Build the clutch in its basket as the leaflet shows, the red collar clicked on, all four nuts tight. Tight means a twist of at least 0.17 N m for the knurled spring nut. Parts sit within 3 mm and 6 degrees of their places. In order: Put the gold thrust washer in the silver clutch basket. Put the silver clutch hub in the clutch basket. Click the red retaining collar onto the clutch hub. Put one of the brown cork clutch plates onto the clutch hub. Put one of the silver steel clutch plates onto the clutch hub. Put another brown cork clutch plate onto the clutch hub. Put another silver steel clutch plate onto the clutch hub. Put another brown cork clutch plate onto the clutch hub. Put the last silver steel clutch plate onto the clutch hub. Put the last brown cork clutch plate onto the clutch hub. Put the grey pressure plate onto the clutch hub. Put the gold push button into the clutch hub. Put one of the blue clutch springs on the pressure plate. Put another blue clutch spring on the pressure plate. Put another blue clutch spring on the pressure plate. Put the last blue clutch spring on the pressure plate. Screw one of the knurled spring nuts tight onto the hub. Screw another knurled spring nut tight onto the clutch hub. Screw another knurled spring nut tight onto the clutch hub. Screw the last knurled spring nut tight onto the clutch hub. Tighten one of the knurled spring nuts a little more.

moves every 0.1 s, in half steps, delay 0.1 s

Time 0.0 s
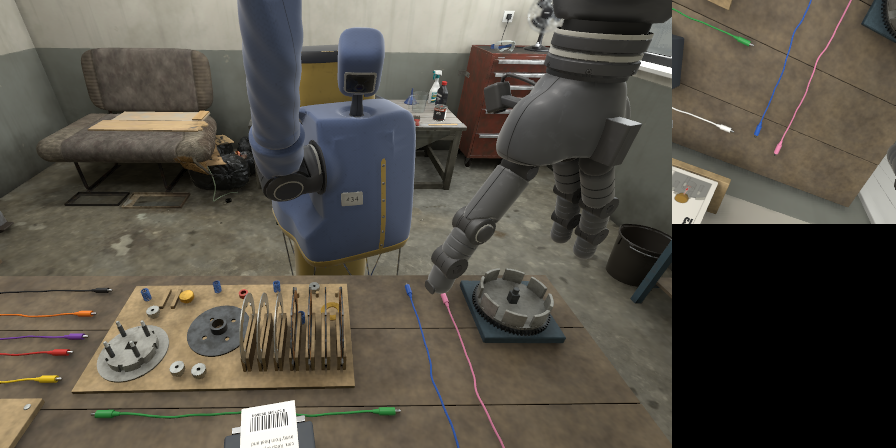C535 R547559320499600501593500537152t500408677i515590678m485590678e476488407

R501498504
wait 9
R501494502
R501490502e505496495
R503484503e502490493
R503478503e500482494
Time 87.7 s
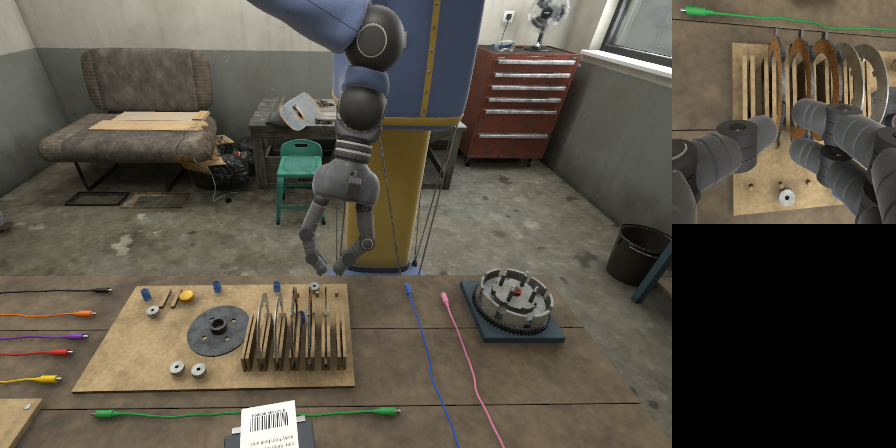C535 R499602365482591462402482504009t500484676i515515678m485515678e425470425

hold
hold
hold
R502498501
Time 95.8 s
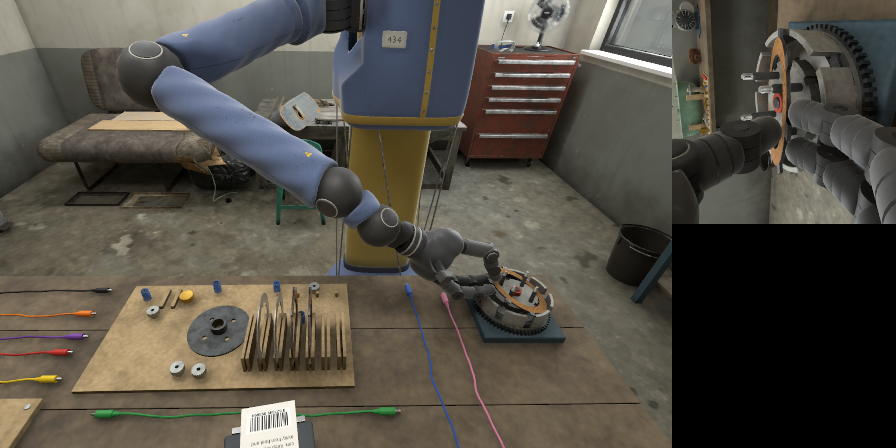C535 R578621378588548502452588499003t500487675i515512677m485512678e413537428

R490502503
R488506501e495498503
R486510502
R488502501t500499501i500501501m500501500
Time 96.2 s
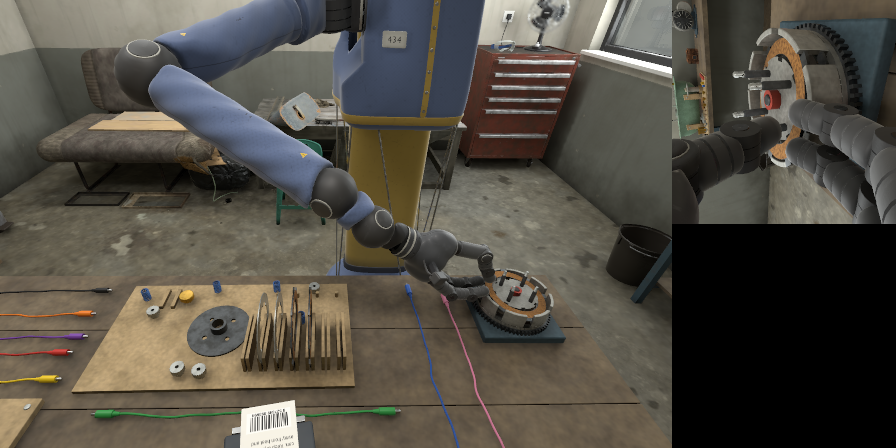C535 R575623378587549502451587499003t500487675i515512677m485513678e412536429

R492496502t500498501
R496492501i500502501m500502500
R501496502
Rt500499500
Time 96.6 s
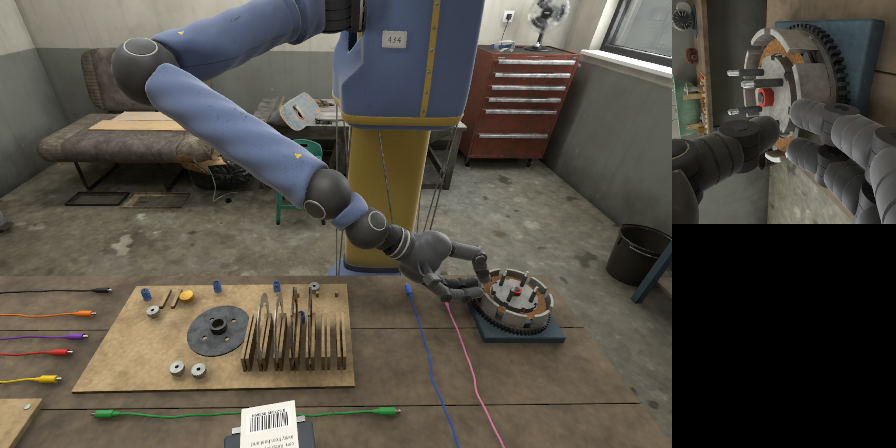C535 R573623378587549502451587499006t500485676i515513678m485513678e410536430

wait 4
R501498502
hold
hold
hold
R486482502499500502500t500499500i500501500
R467464499497500503500
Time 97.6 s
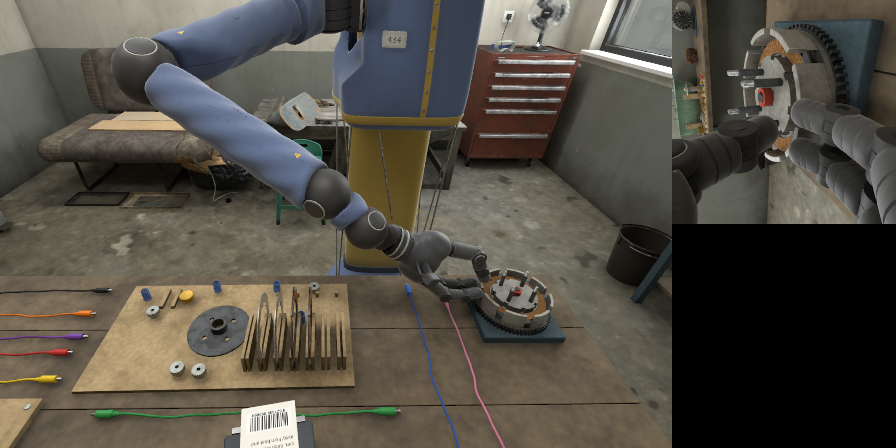C535 R573623378587549502451587499008t500484676i515514678m485514678e410536430

R439456498494502508500
R418460495493502514500
R407462494493502519500e452436536
R405468492491502521500e453434540
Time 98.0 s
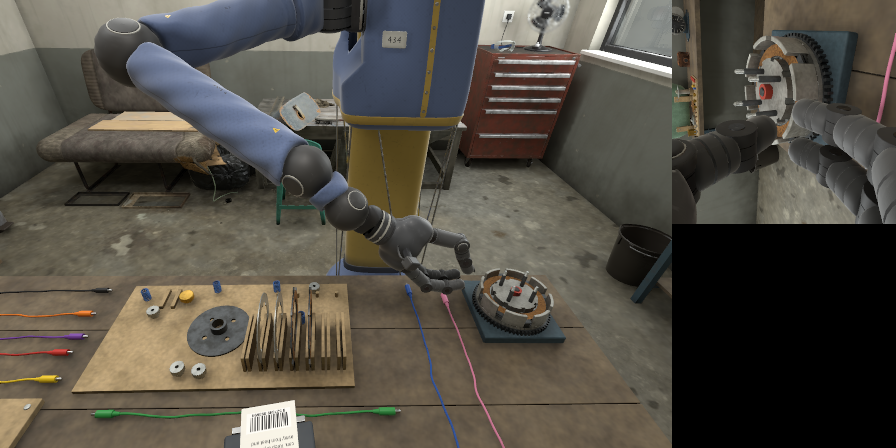C535 R560615377584554498446584496009t500484676i515515678m485515678e401527436

R402468491487504522500e455440539
R400472491488504524500e458440542
R400472491488504526500
R400478491488504526500
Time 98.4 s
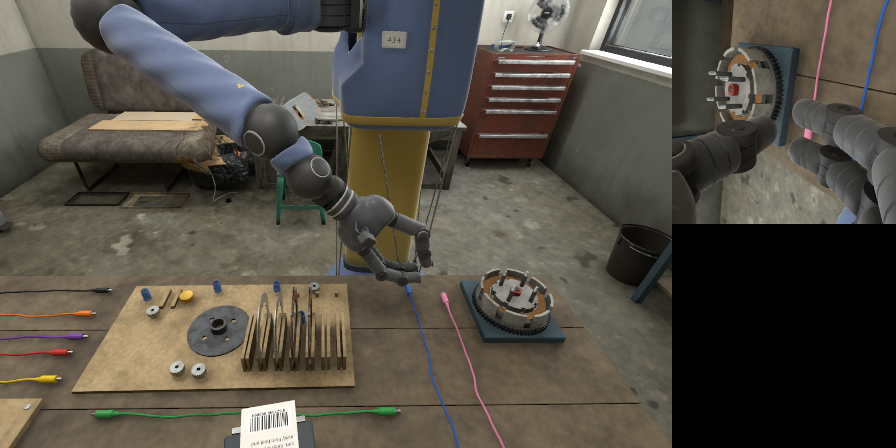C535 R537609374575566491433574491009t500483676i515515678m485515678e391513445

R400478491486504526500
R400478489487504528500
R402480491489504528500e475458538
R402482489488504526500e475462540
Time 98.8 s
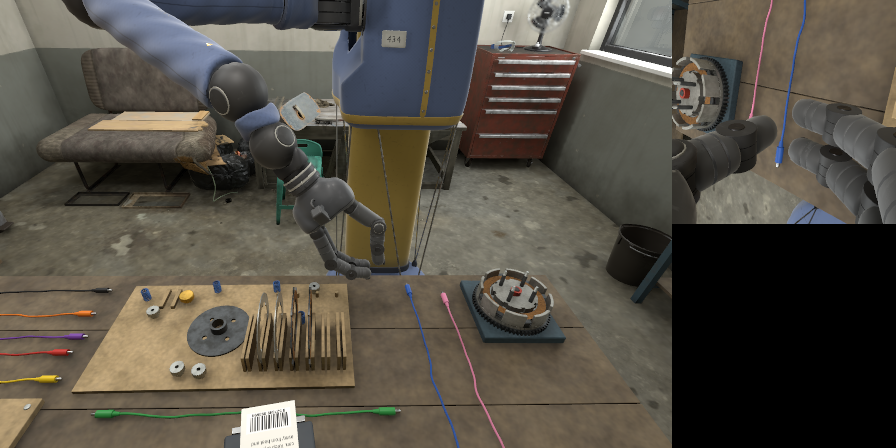C535 R514605371560577481420559487009t500483676i515515678m485515678e383504456

R400484489488504526500e477472539
R400486489488504526500e477478539
R399488488490504523500
R402494489491504521500
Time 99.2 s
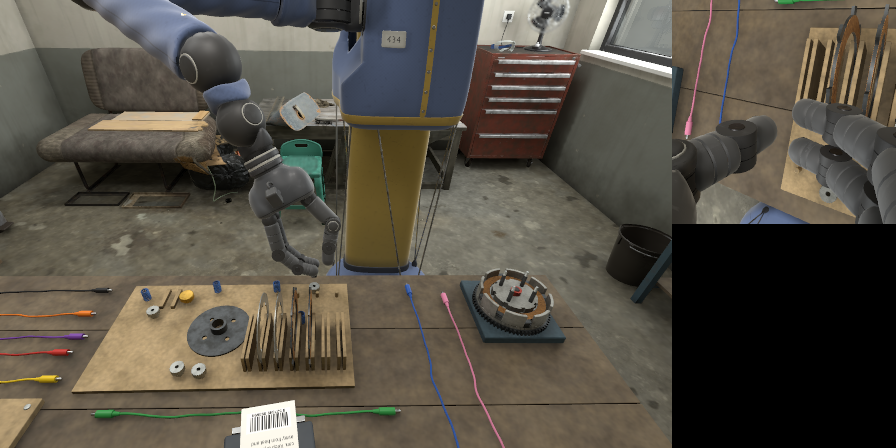C535 R491602368545585471411542485009t500483676i515515678m485515678e377497465

R412498488492504517500
R430504488495502514500
R457512487496502509500e496500507
R480518487
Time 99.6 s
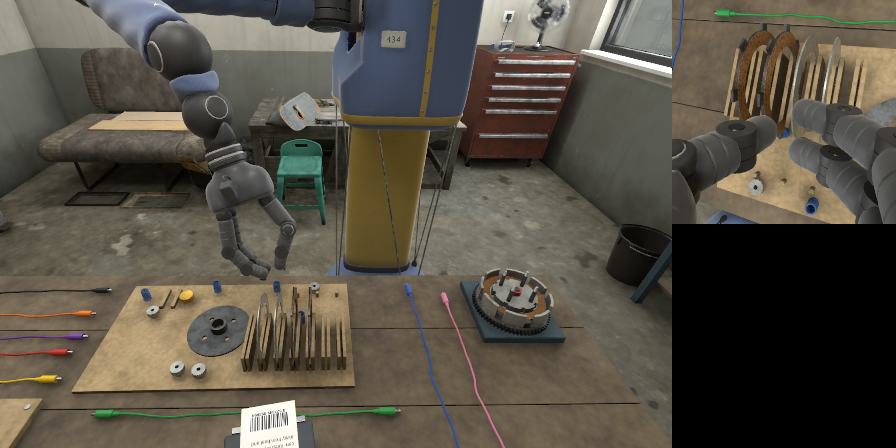C535 R472602365534587466406531484009t500483676i515515678m485515678e373497473

R494510493
hold
hold
R503498503
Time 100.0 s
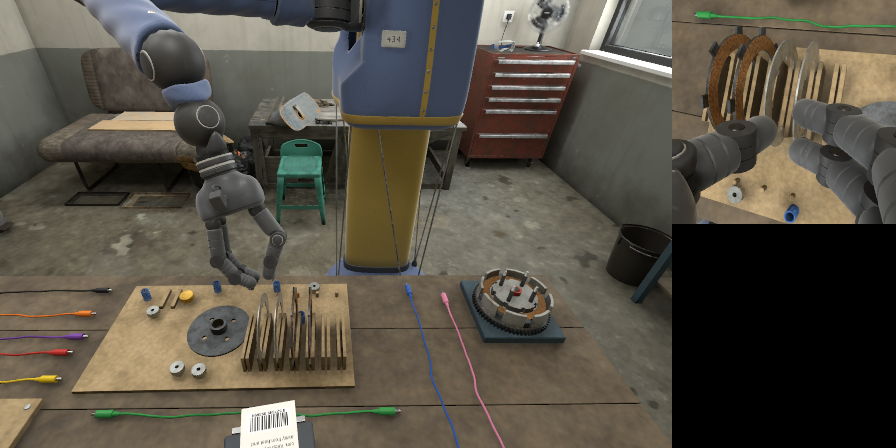C535 R469605363533588464405529485009t500483676i515515678m485515678e373497473

hold
hold
R501510496
R501524489502498499500
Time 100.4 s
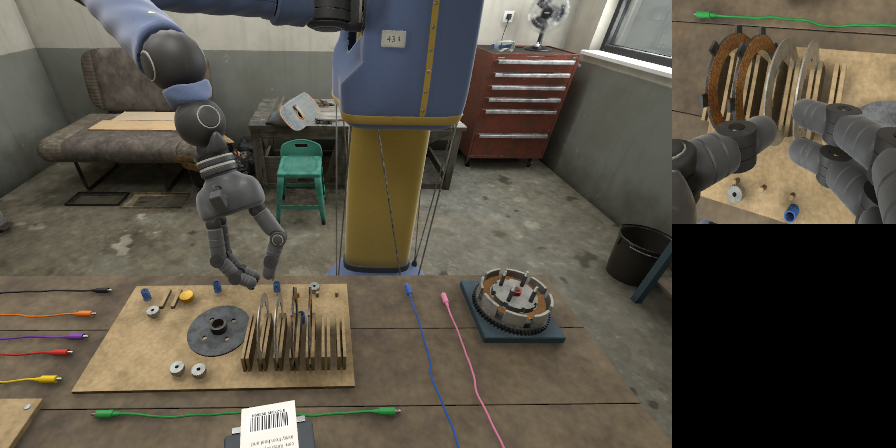C535 R469605363532588464405529485009t500483676i515515678m485515678e373497473

R501526489
R502522491
R502516493
R503514495
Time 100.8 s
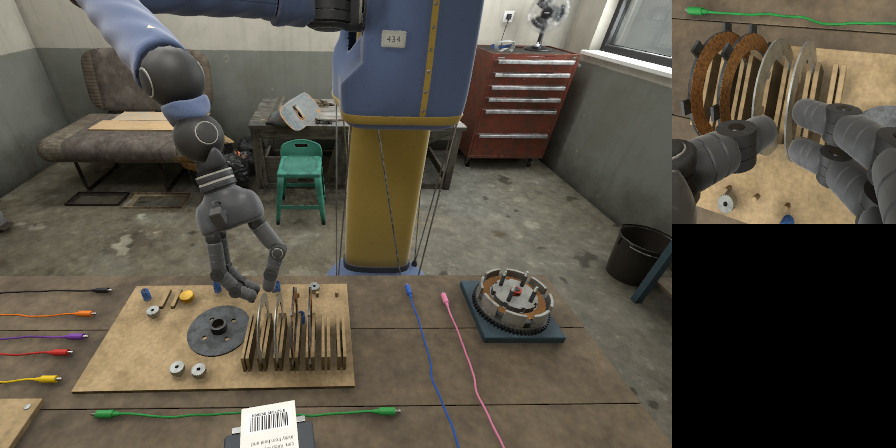C535 R468611360533588466406529484009t500483676i515515678m485515678e374499470

R503512495
R501510496
R502506499
R502500501
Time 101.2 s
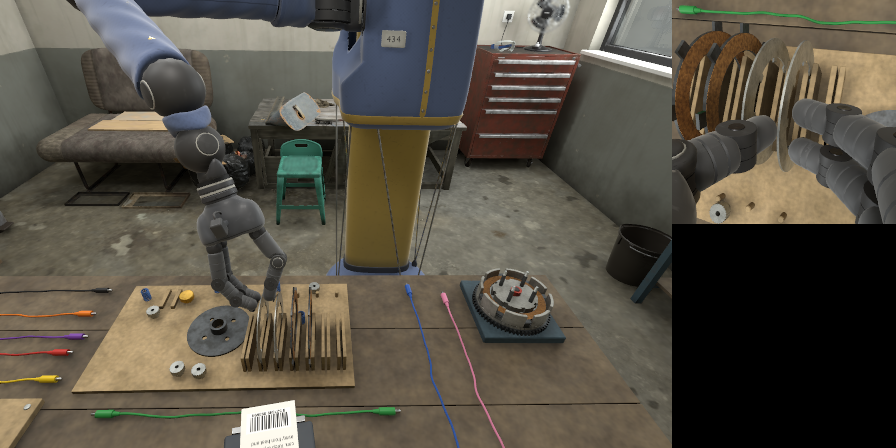C535 R468615359533588466406529484009t500483676i515515678m485515678e375500468

hold
hold
hold
R505496503t500503500i500496500m500496500
R507496502t500504500i500495500m500495500
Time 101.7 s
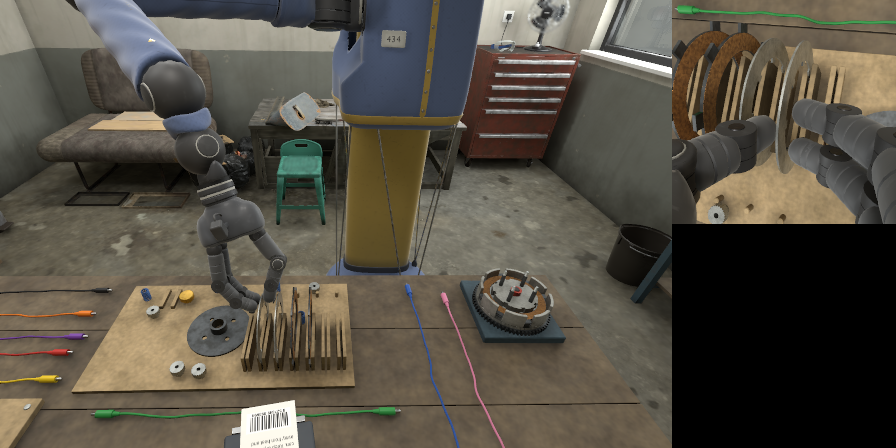C535 R469615359533588465406529484009t500483676i515515678m485515678e375501468

Rt500504500i500495500
Rt500504500i500495500m500495500
R503496503t500504499i500497499m500497499
Rt500514493i500489495m500489495
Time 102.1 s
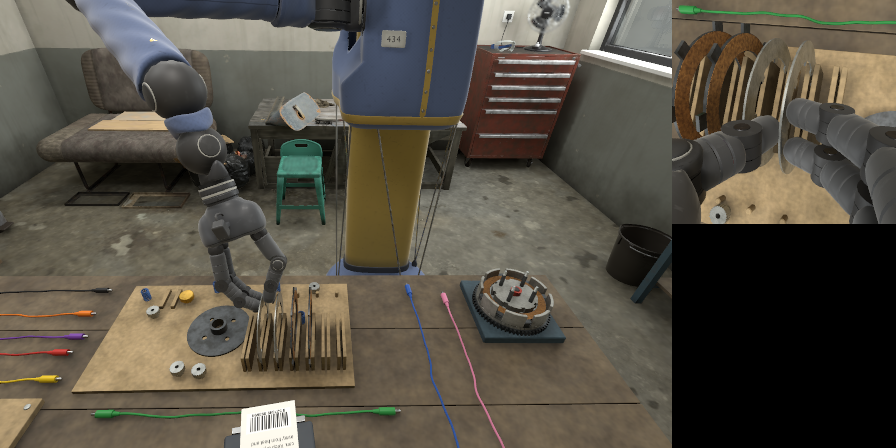C535 R469615359533588465406529484001t500487677i515511678m485510678e375501467

Rt500523487i500482490m500482490
R502494501t500526485i500480489m500479489
R502486506i500480490
R505476509501500502500
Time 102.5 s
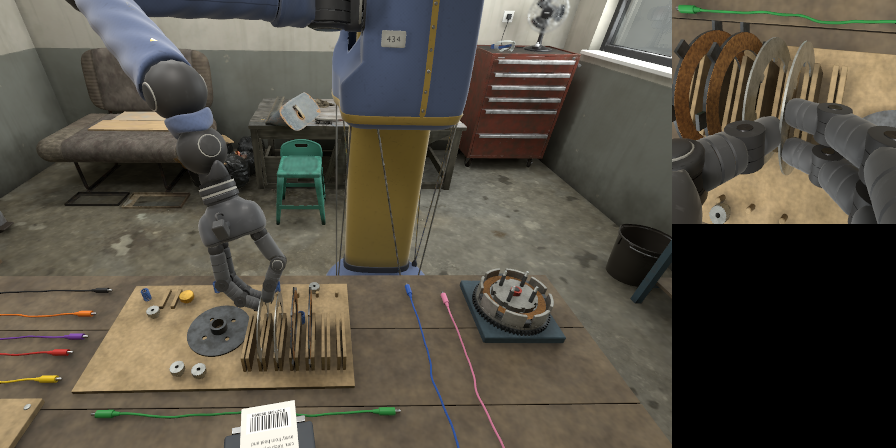C535 R469615359533588465406529484000t500489675i515509677m485509677e375500467

R506470509500506515500e514474482
R510464506498510525500
R511456503500512531500
R511448503501514533500
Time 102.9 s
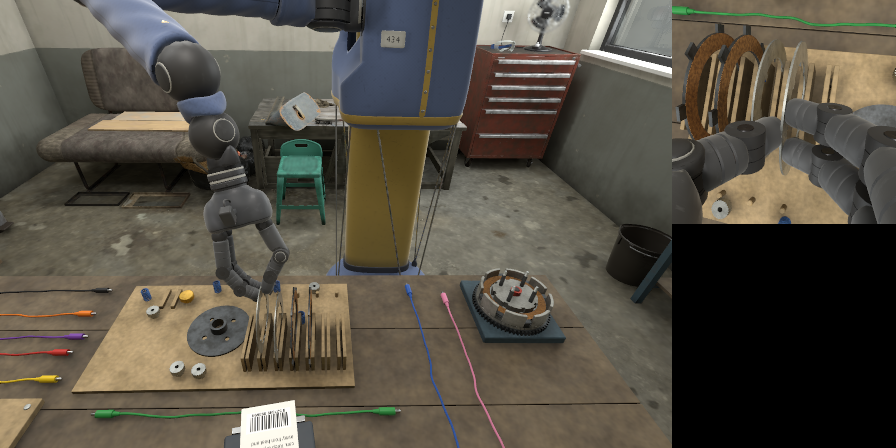C535 R469609360522590464403519488000t500490675i515509677m485508677e378495464

R511438501499514533500
R509430502500512531500e557436443
R509416504501508518500t500522488i500479490m500479490e540438471
R514404505501502504500e513450503
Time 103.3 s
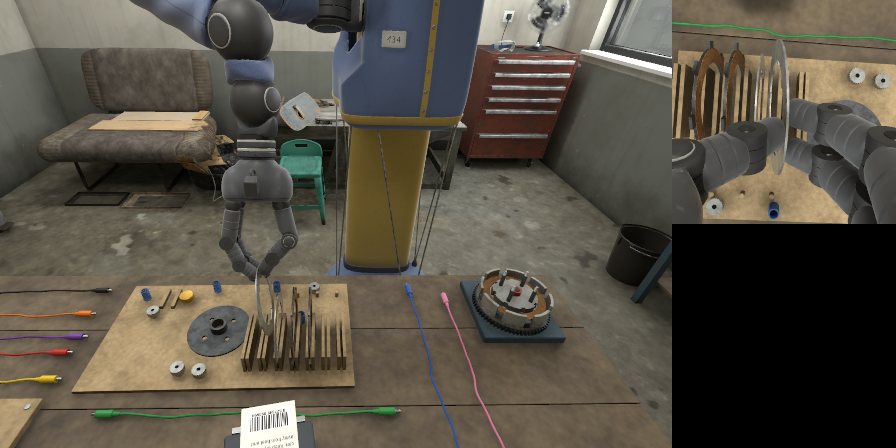C535 R470597360497592462400496498000t500491674i515509677m485509677e389482452

R520398507504500493500e497460519
R535398507506498484500e494468522
R554408508507496480500
R571420510506496478500
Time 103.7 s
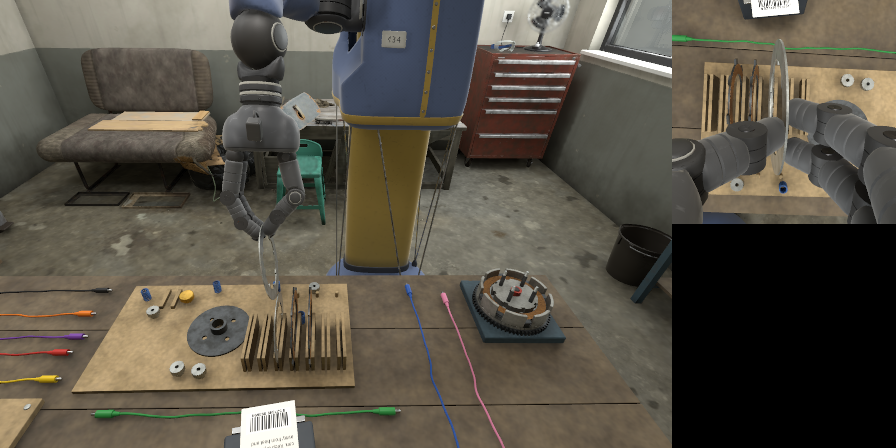C535 R475576361501593464400500498000t500491674i515509677m485508677e390472455

R587438514508496475500
R595452516507496473500e505500495
R600472517507496473500e505508488
R604484518509496471500e504522484
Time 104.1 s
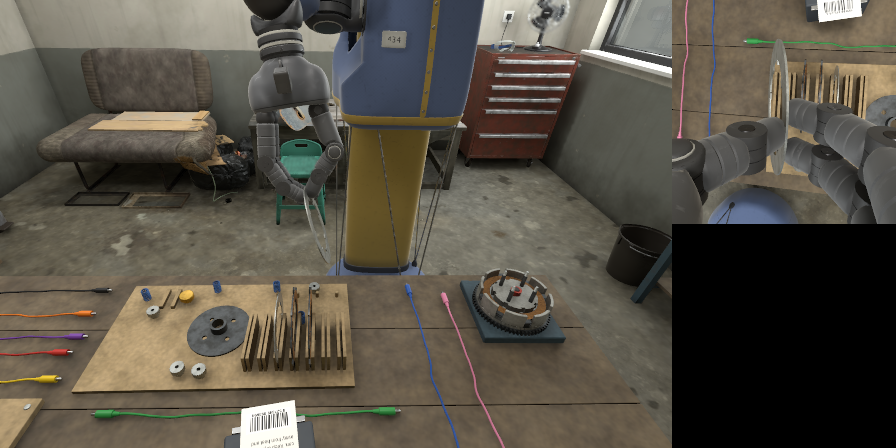C535 R493563364519593470402518496000t500491674i515509677m485508677e391469455

R604496518508494469500e502536483
R604504516508494467500e498542484
R604514516508494467500
R604520516508494467500
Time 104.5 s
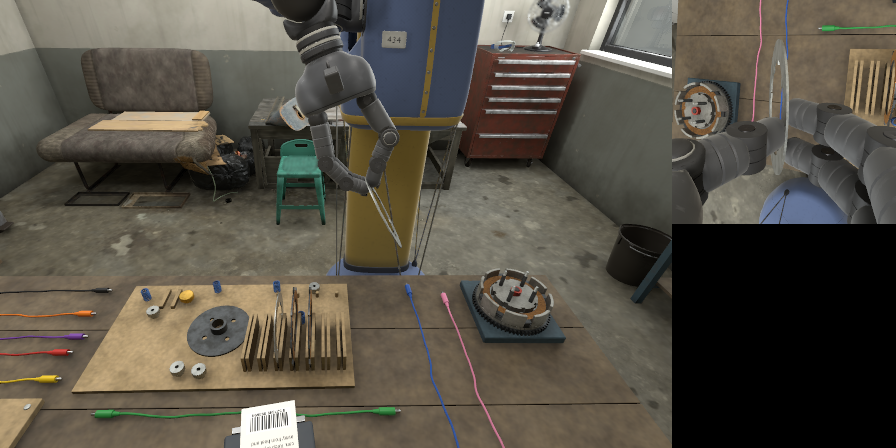C535 R516562368539589477408539494000t500491674i515509677m485508677e393474450

R602528516510494466500
R600534517509496464500
R597542515507496465500e503578479
R595546516506496467500
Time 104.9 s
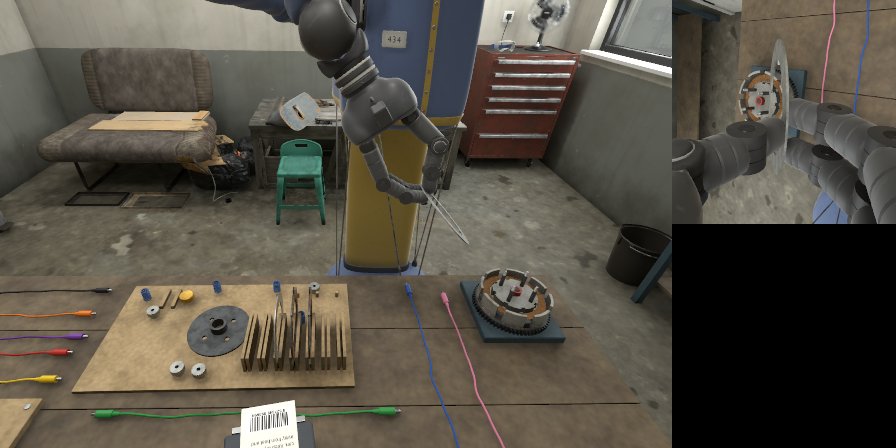C535 R538568372560579485420560495000t500491674i515509677m485508677e395487444

R593550515506496469500
R591556515508496469500t500521489i500479489m500479489
R589562514506496469500
R582568513505496472500e526594472
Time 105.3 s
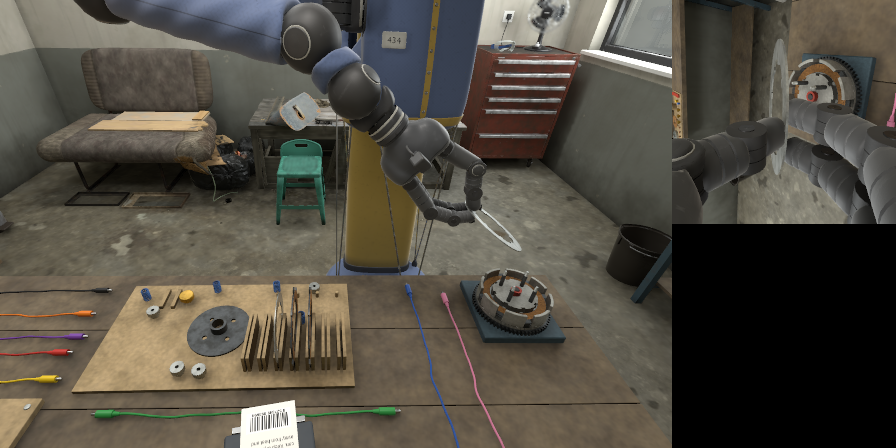C535 R559578375576564492436576497000t500491674i515509677m485508677e400504436

R576576513505498474500
R568580513506498476500
R550578509505498480500
R533572508502498485500
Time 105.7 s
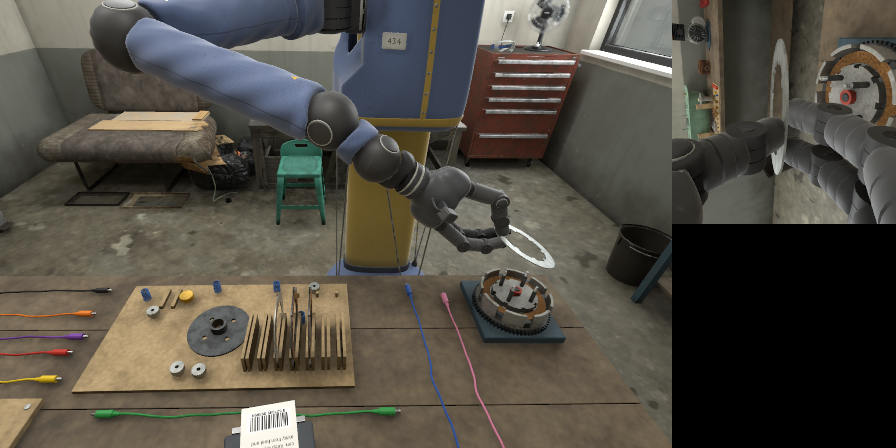C535 R576594378587549497451587500000t500491674i515509677m485508677e407523431

R518558506
R507542504499502496500
R502518501499502498500
hold
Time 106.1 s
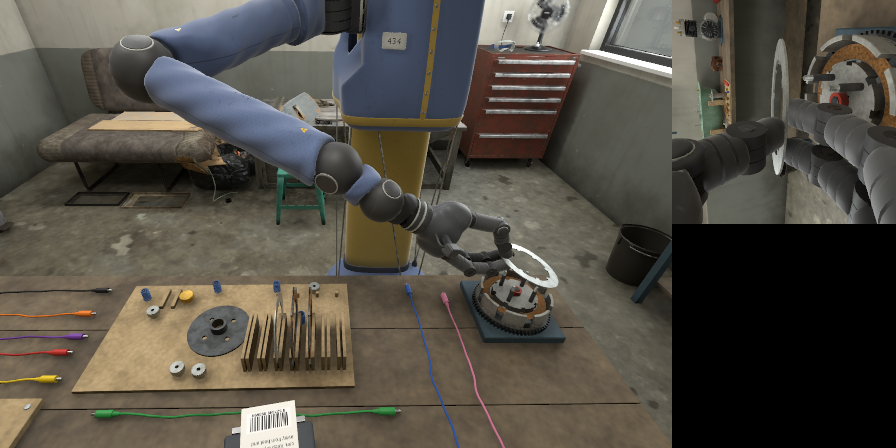C535 R581607379590543499457590501000t500491674i515509677m485508677e410535430

R502498501
hold
hold
hold
